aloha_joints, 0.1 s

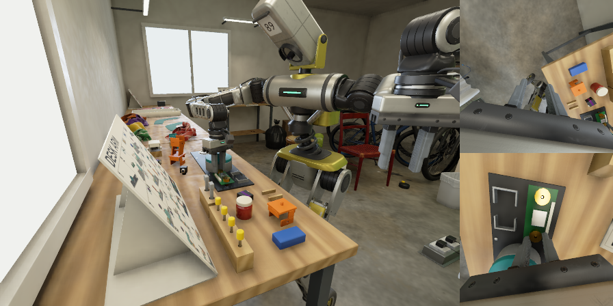R joints 71 41 -82 120 -105 93 -17, 359 -126 43, 0 0 -100, 100 8 0, 24. L joints 143 86 -125 117 -78 105 63, 328 391 209, 0 0 -100, 53 -85 0, 38. Torso joints 382. Base. Camera 796 471 352, -60 -73 -32, -77 64 -1
[2.501, 1.496, -2.174, 2.035, -1.365, 1.836, 1.107, 0.34, 1.242, 0.717, -1.431, 2.088, -1.826, 1.622, -0.302, 0.22, 0.382, 0.000, 0.000, 0.000]

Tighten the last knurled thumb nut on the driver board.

[2.502, 1.496, -2.174, 2.034, -1.364, 1.837, 1.107, 0.34, 1.222, 0.717, -1.411, 2.100, -1.834, 1.635, 0.176, 0.15, 0.381, 0.000, 0.000, 0.000]
